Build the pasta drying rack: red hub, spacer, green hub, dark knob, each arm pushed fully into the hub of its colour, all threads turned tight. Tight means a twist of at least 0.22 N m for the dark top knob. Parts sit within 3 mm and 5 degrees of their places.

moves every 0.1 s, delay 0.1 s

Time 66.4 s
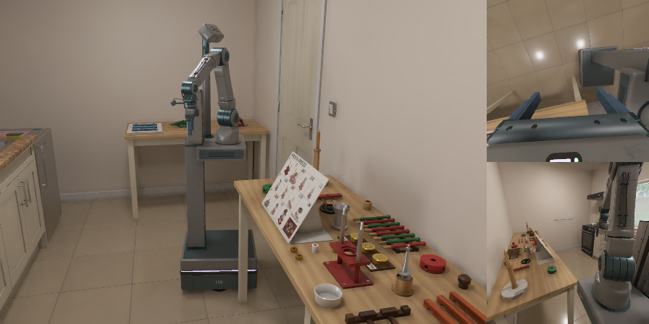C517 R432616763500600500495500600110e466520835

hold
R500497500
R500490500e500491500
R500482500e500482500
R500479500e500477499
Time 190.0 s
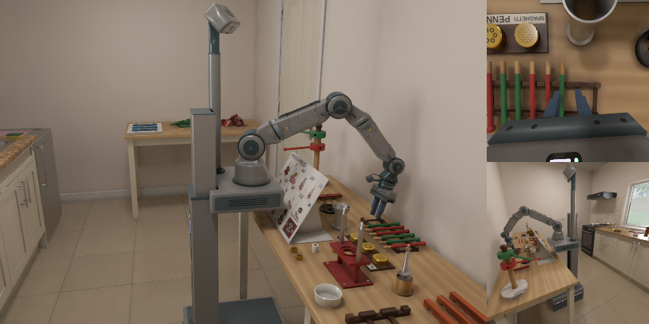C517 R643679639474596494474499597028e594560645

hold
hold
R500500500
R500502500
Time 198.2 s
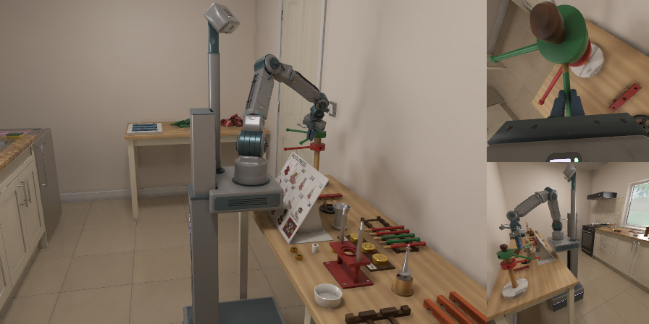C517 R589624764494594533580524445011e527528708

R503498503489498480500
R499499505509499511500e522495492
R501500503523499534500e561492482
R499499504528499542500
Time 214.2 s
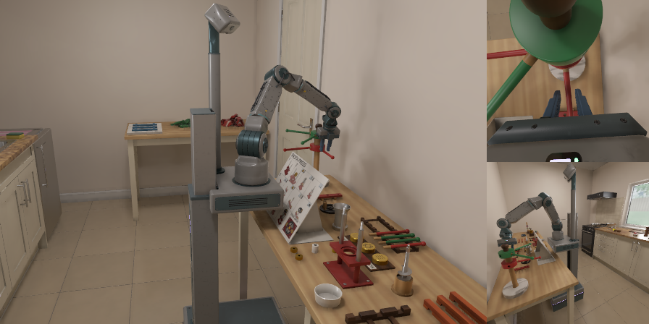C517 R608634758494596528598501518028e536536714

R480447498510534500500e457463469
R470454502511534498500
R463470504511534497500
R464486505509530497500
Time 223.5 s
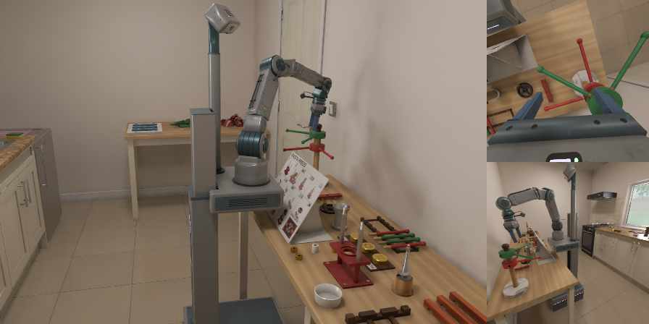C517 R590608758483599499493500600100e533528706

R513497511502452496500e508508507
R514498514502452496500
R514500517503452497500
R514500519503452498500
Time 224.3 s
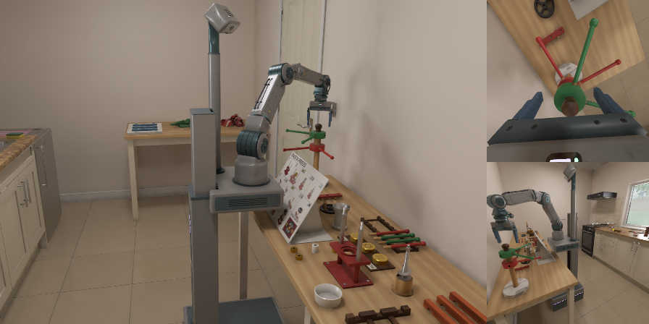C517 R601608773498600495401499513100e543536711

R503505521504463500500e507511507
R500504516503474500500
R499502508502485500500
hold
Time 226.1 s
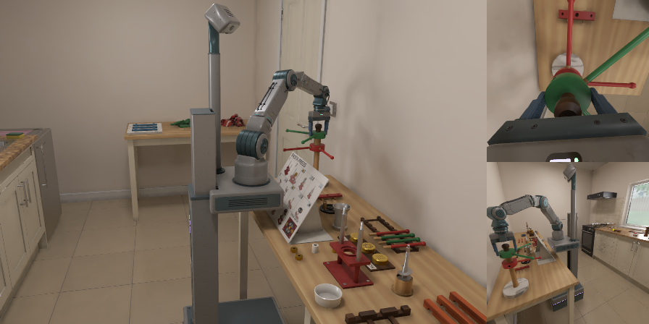C517 R602622781499600500407499464083e548543715

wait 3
R499500500500503500500
R499500500500507500500
R497500499500514500500
R496500499500520500500
R495500499500526500500
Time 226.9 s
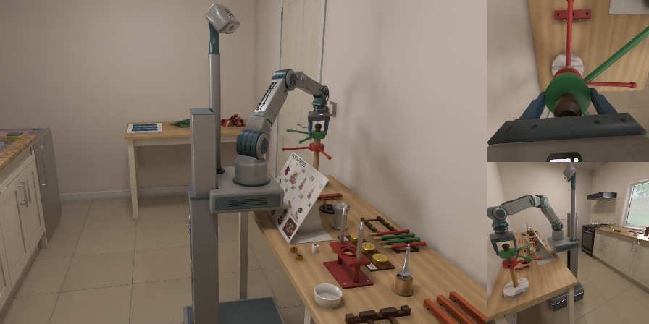C517 R601622780499600500402499478083e547542715

R494500499500532500500
R493500498500538500500
R492499498500542500500
R490499497500546500500e484497505
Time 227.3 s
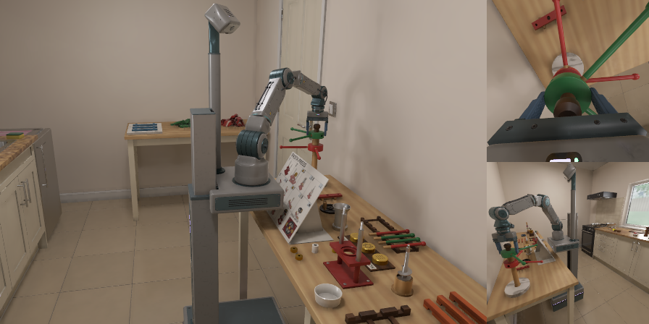C517 R600622780500600500402500519083e544542716

R490499498500549500500e482498506
R490499497500552500500
R490499498500553500500
R488500498500553501500
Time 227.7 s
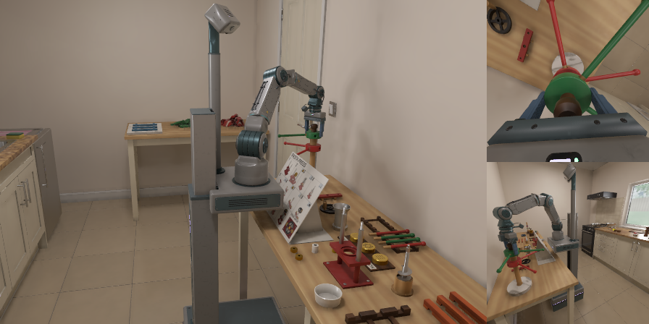C517 R595622779499600500444499583083e536540718

R491499497499552500500
R488500498501551501500
R492499496499549500500e482501506
R490500499501546500500
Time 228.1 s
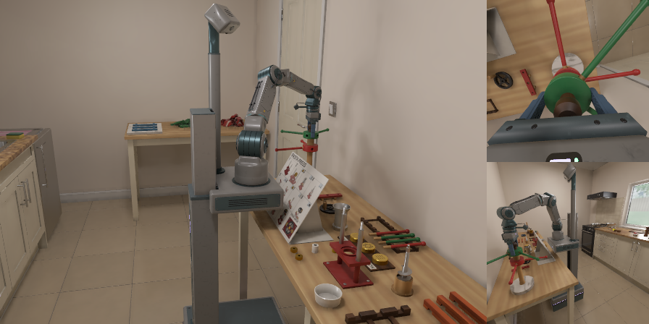C517 R591622778499600500513500599083e529540720

R492499498499543499500
R492500499500538500500
R494500500501533500500
R497499498500528501500
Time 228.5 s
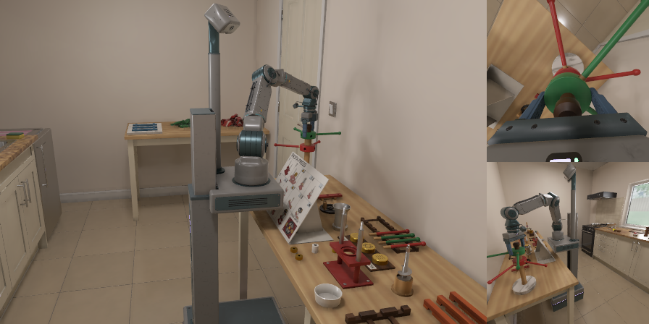C517 R588622777499600499563501577083e524541722

R499499500500522500500
R500499500500515500500
R500499500500509500500
R500499499500505500500
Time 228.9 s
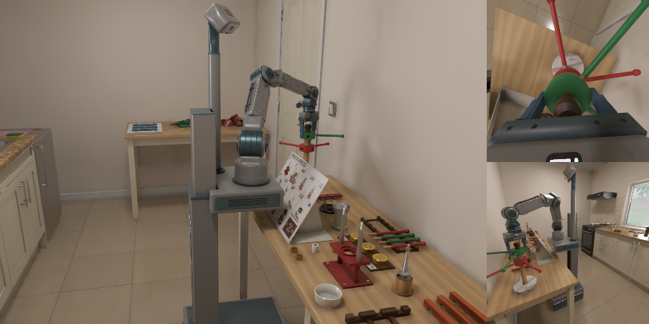C517 R588622777499600500579500561083e523541723

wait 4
R500498499
hold
R500498498
hold
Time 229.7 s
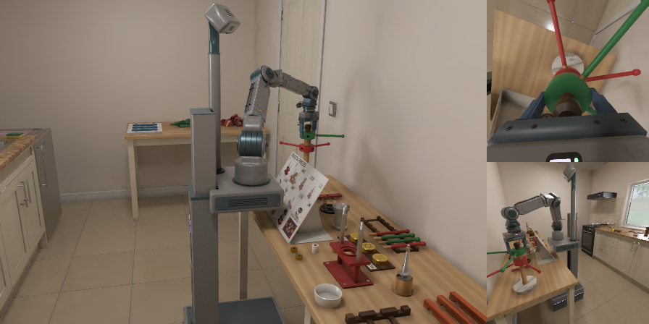C517 R588622777499600500580500561083e523541723

hold
hold
R500498499500501500517
hold
hold
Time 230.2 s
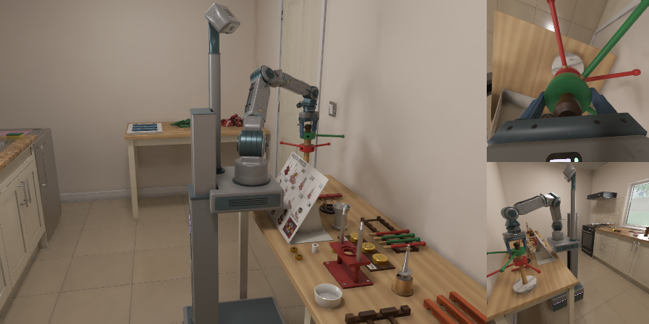C517 R588622777499600500580500560091e523541723

hold
R500493500
R500479499
R501470498e498493494
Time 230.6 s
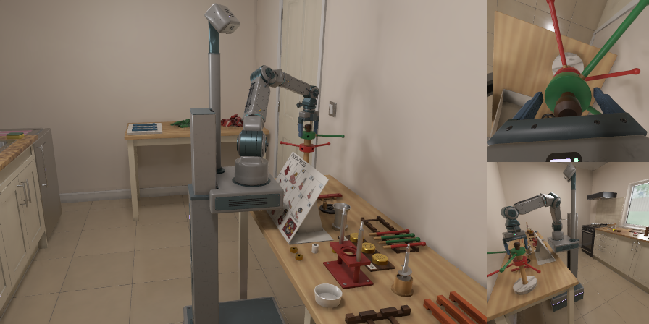C517 R588620777499600500581500559100e523540722

R503471495500499500500
R509482486500498501500
R519494470500496501500
R528504454501494501500
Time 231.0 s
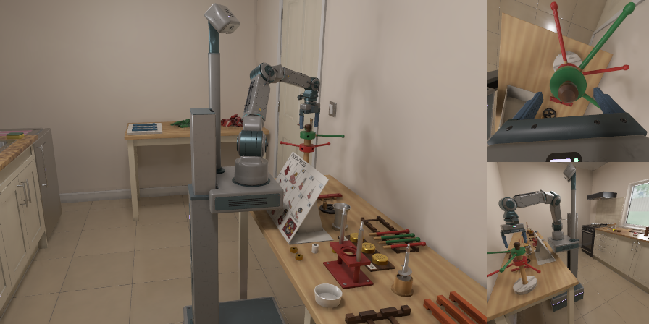C517 R590610773499600500580501561100e524536718

R532511444502492501500
R533515440502490501460e517487480
R532517439501490502460e519490482
R530519440501490502460e522492483
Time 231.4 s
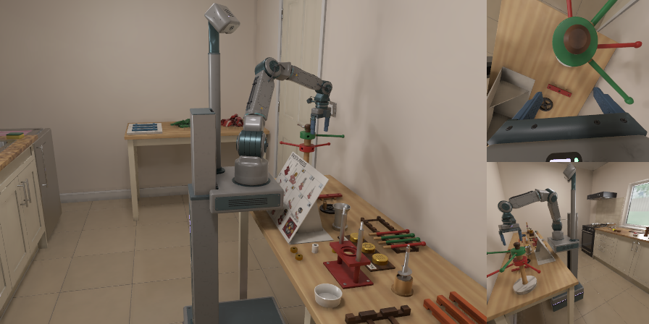C517 R603615750497600503572500570086e530530709

R529520439501489502460e524493483
R528522438501489502468e526496483
R526523438501488502500e528499483
R525524438502488502500e530502483
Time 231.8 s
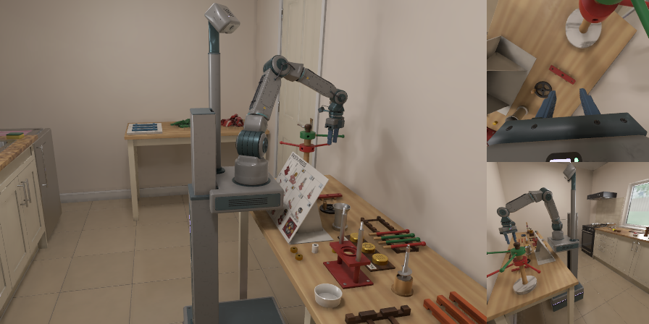C517 R614624725494600504560501580028e541528702

R523524438502487502500e531504484
R522525437501487502500
R521527438501487503500
R520528437501486503500
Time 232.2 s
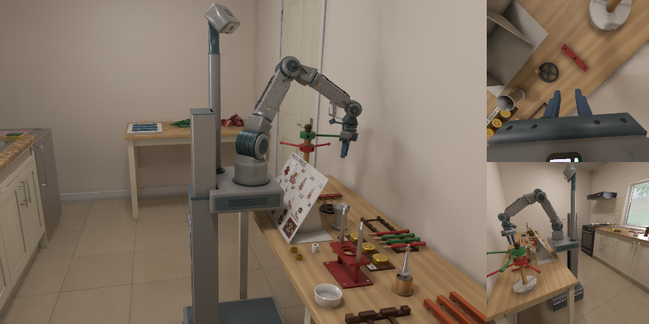C517 R622634699490599505545500589028e555531694

R519528437501486503500
R517529438501485503500
R516530438501485503500e538521479
R516531438501485503500
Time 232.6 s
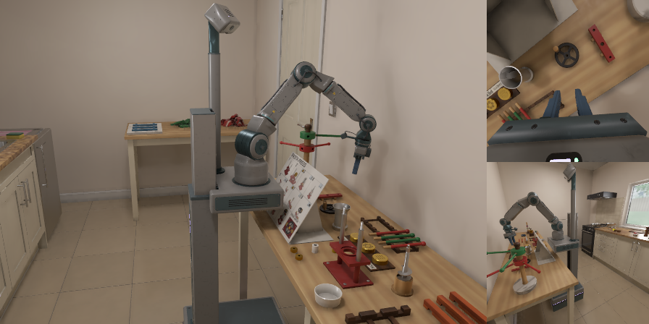C517 R629646674484599505526500597028e570538685

R516532438500486503500
R516532438500486503500
R516533439500486503500
R517533439500486503500
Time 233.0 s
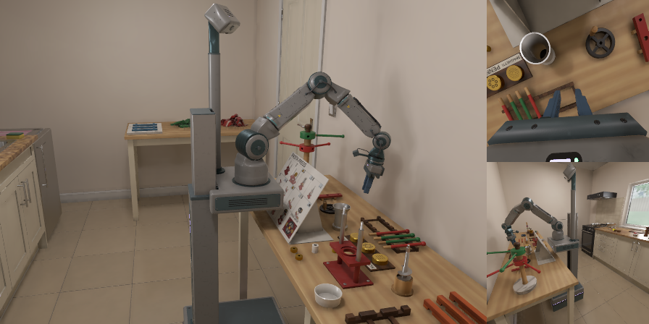C517 R635659648479598502506499600028e585549672

R519534440500487502500e531537468
R522533441499488502500
R524532445499490502500
R523527453500492501500
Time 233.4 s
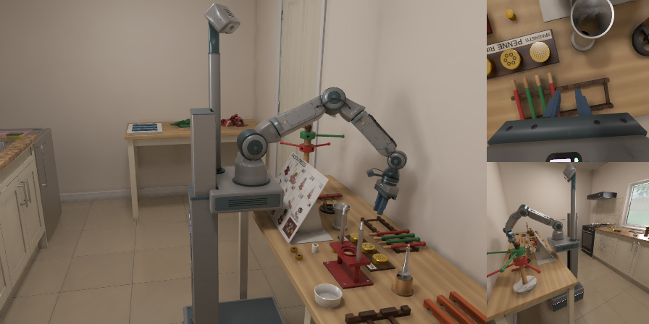C517 R642673623475597498487499599028e597566658

R519520464500494501500
R513511478
R506505492
hold
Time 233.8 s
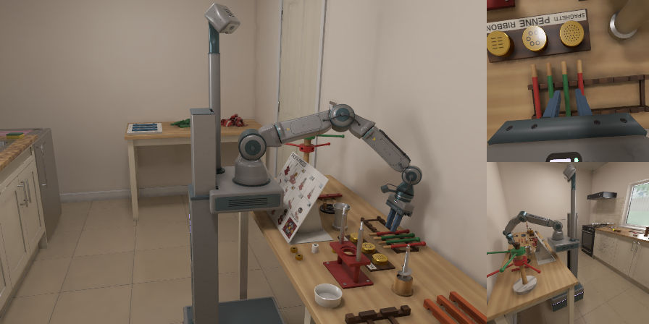C517 R649680610474596496481499598028e601576649

hold
hold
hold
hold
R500500501
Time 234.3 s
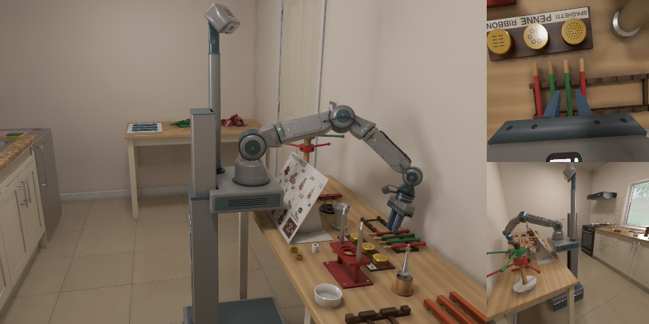C517 R649680610474596496481499598028e601575649

hold
hold
hold
R500511500
R500521500
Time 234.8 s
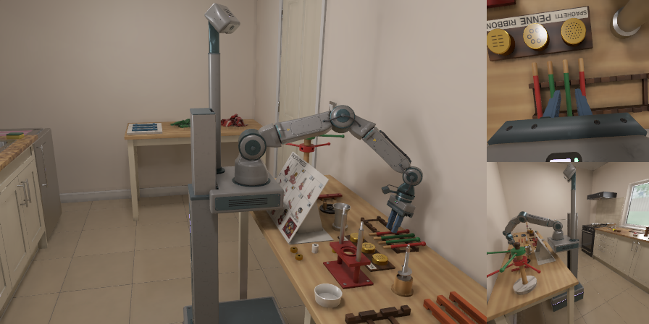C517 R649680610474596496481499598028e600575649

R500525500
R500520500
R500513500
R500508500500500499472
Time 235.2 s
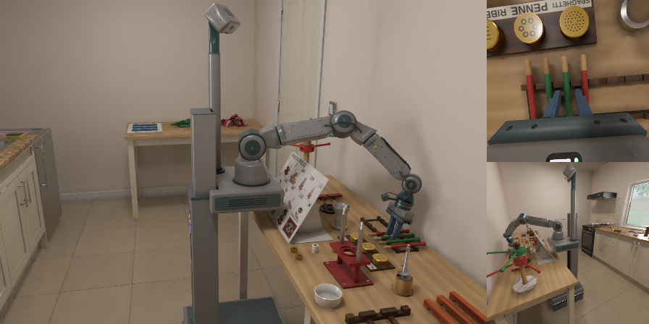C517 R649689610474596496481499598028e602582648

hold
hold
hold
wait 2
R500487500500498500500
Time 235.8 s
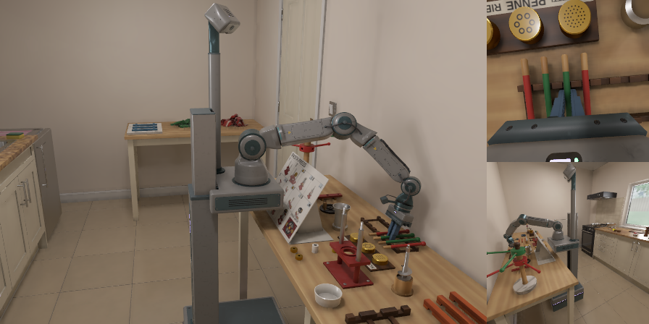C517 R649691610475597496481499598011e602582648

R498474503500495500500e495480509
R491463516500485500500e489464523
R481463532499476501500
R475465546499471501500
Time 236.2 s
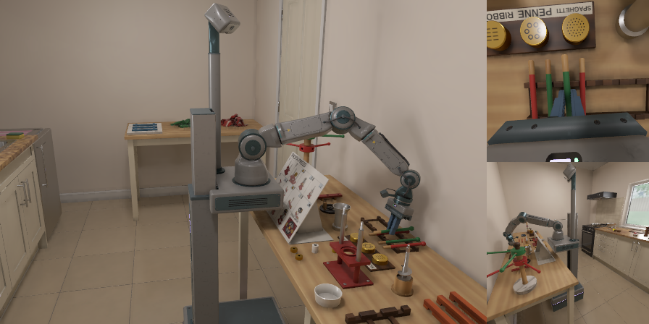C517 R647680614476597493467499594011e598569656

R470469553500470501500
R468473556500470501500
R467476556500471500500
R466479557500472500500
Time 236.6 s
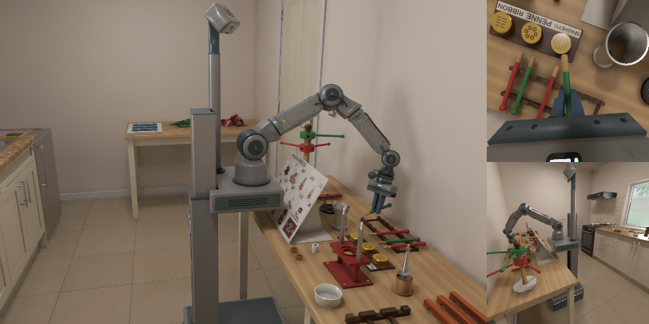C517 R635668636481597482431500573011e585549672

R466480557500473501500e460467533
R466480557499473501500
R466481558499473501500
R465482558500473500500
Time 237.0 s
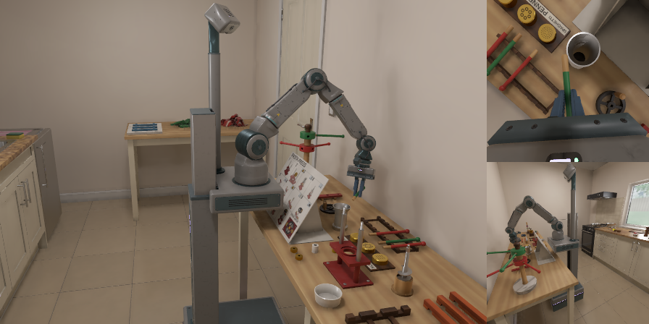C517 R624661657488596476411500545011e573539683

R465483557500474500500
R465484558500474500500
R464484558500475501500
R464484558500475501500
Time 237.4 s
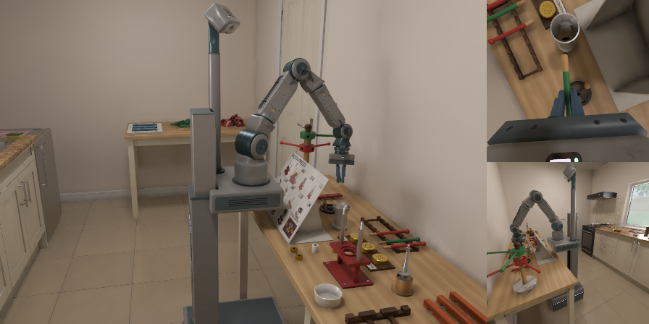C517 R610653681498596473400500509011e555529690

R464484557500474501500e463488509
R463485558500474500500
R463485558500475500500
R463484558500475500500
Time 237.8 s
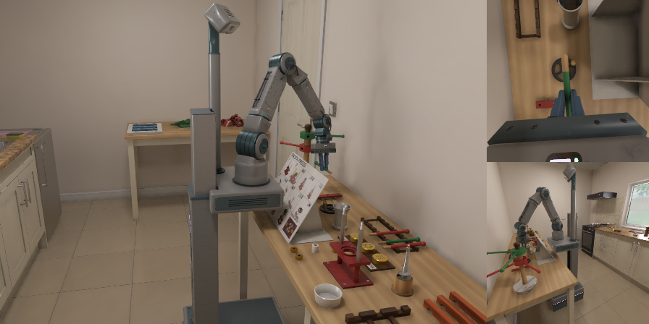C517 R596647705507596474404499472011e540524694

R463484557501475501500
R461485558501474501500
R461485558500474500500
R461484558500474500500e480500508
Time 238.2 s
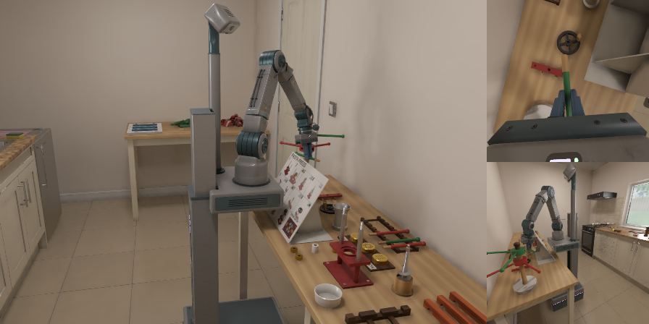C517 R581641729515596478420499440011e530521696

R461483557500474501500e482501509
R461483557501473501500e485503509
R464482558501473501500
R468480558501472501500
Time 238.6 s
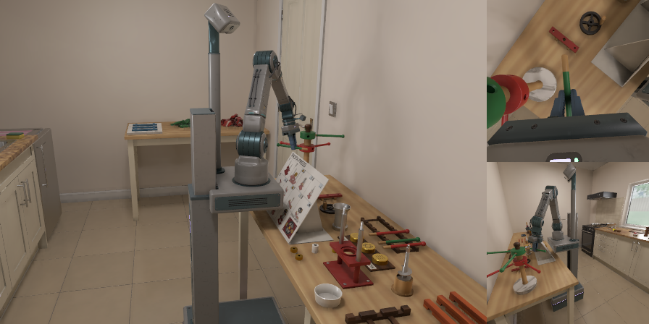C517 R563633756523596487452499412011e522523701

R475478556500472500500
R485481546500477500500
R495486534501483500500
R501493518501491501500
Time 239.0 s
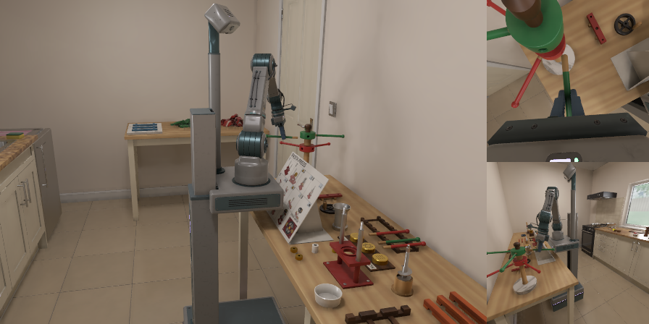C517 R555625776525597494483499401011e522525705

hold
hold
hold
hold
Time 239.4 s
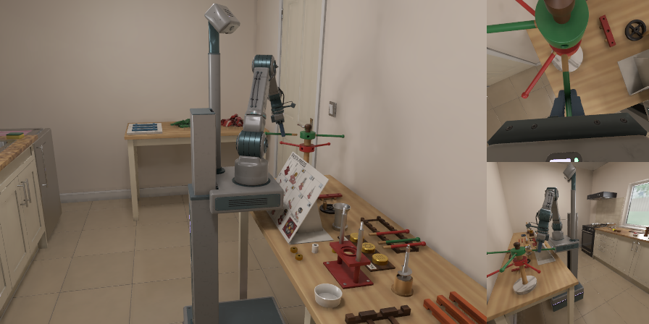C517 R555624781525597497491499400011e523526706

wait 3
R505499498
R510499498
R512499498
R509500499497500500500
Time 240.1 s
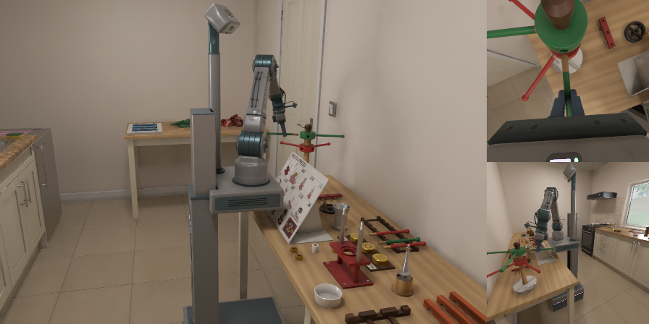C517 R559624780525597497491499400011e524526706

R506500498482500501500
R503500497465500502500
R503501497455500502500e505565564
R501500497459500502500
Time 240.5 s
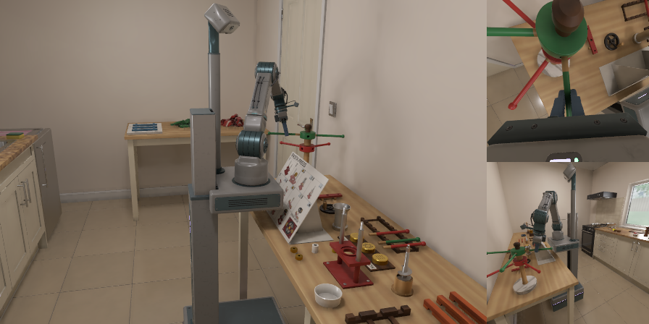C517 R560623779522589459491460409011e527541722

R501500498490499501500
R501501501524499499500
R501499502544498498500
R502499502547499497500
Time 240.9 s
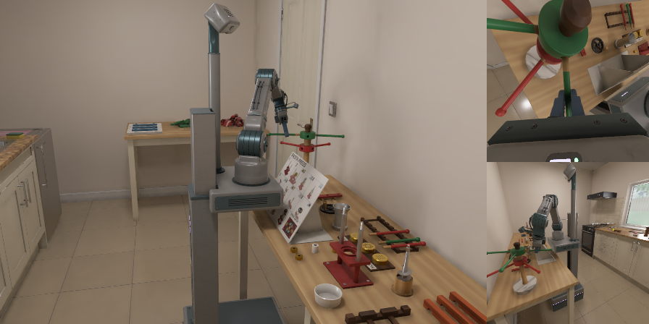C517 R560624779523593473492474404011e526535716

R503500504546501497500
R503500504544502497500
R503498502539501497500
R503498502533500497500
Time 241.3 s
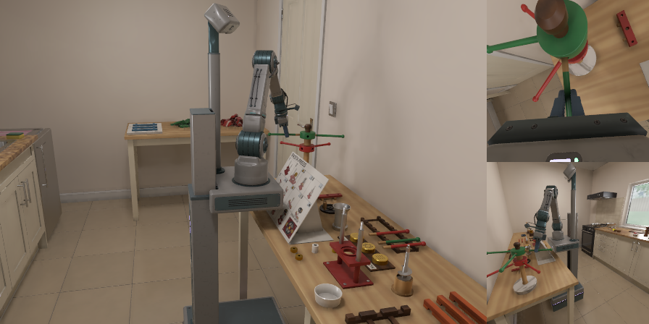C517 R561624781529591531492534406011e522519695

R502499502529501498500
R501499500514501500500
R501499498493501501500e504501501
R502500497478501501500
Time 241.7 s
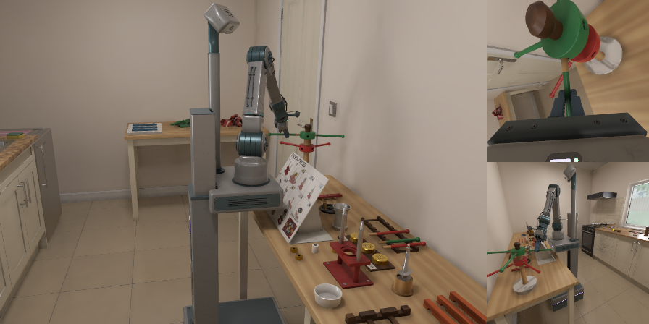C517 R561624781530583547492551414011e518517692

R502501496470500502500
R502501496464500502500
R502500495458500503500
R502500495455500503500
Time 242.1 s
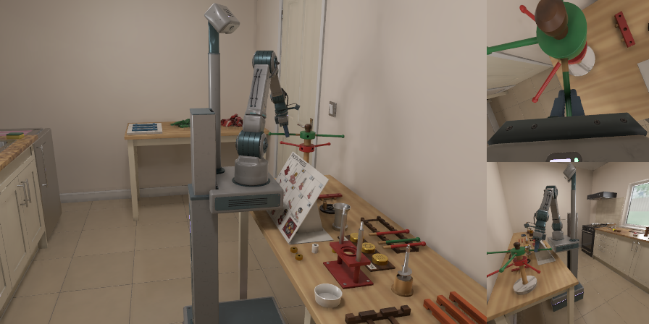C517 R561624780526596510491513401011e523521699

R502499495454500503500e507557564
R502499495454499502500e504569566
R501499496464499502500
R502501498496500500500
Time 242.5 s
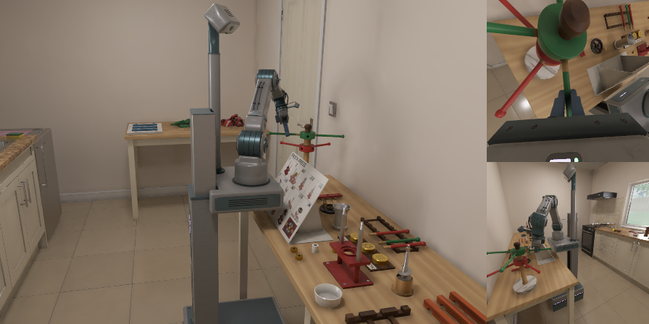C517 R561623779520582447492447416011e528549728

R503501500528499498500
R503499501545499497500
R503500502548499497500
R503500504546501497500
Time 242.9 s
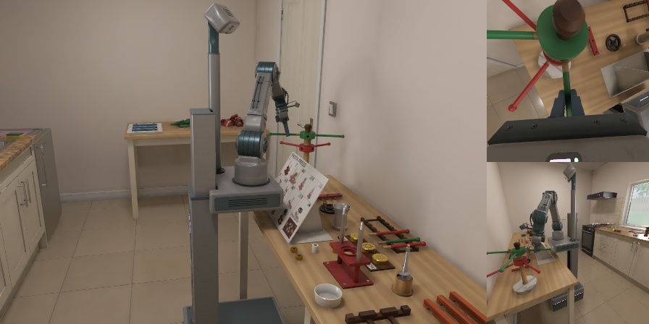C517 R561624779524596484492485401011e527534715

R502499504543501497500
R503498503538501497500
R503498502534501497500
R502498501527501498500
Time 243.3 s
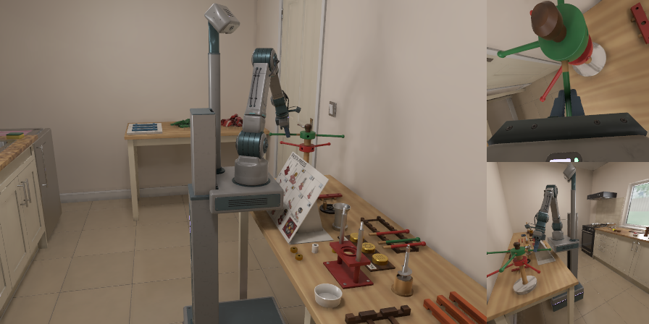C517 R562624781529588538492541409011e522519694

R501499499507500500500e492498497
R502500498486501501500
R502500497474501502500
R502501496466500502500
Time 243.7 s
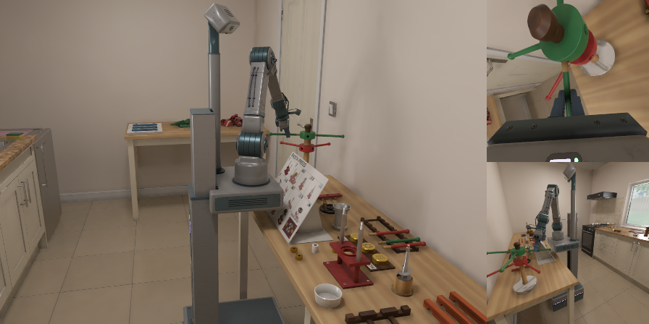C517 R562624781530587539492543410011e520518692

R502500495460500502500
R502500495456500502500
R502500495455500503500
R502499495454499503500
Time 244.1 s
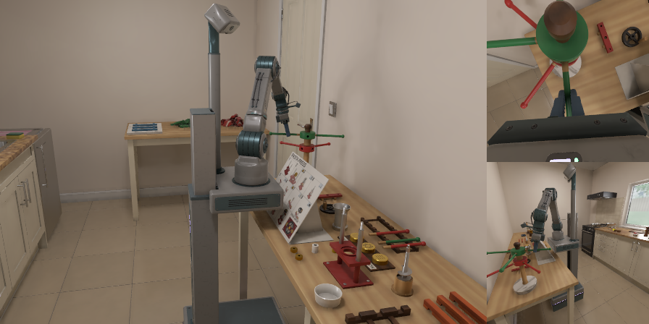C517 R562623779523595479491481402011e527533713

R502499495455499503500
R502500497479500501500
R502501500514500498500e494475482
R502500501540499497500
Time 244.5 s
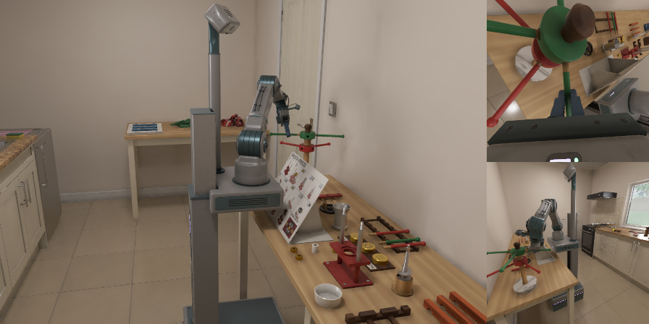C517 R562624779520583448491448415011e530550728

R502500501547499497500
R502499501534500498500
R501499501515501499500
hold
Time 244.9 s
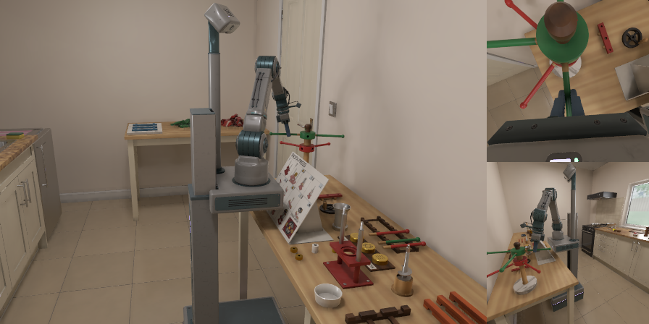C517 R562624779525597496492498400011e526527707

hold
R503500498482500500500
R504500496464500501500
R504501497454501502500
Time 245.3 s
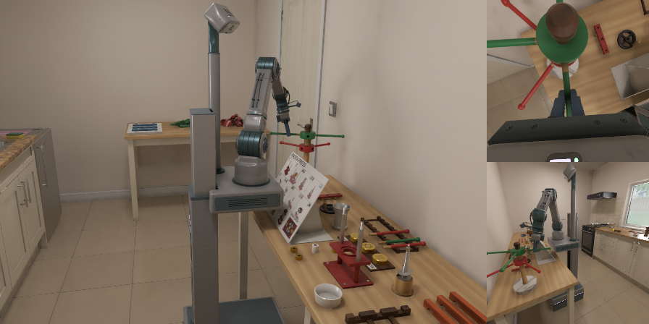C517 R563623779523594475492476403011e528534715

R503500497459500502500
R502501498489499501500
R503502501523499499500e495461469
R502500502543499498500
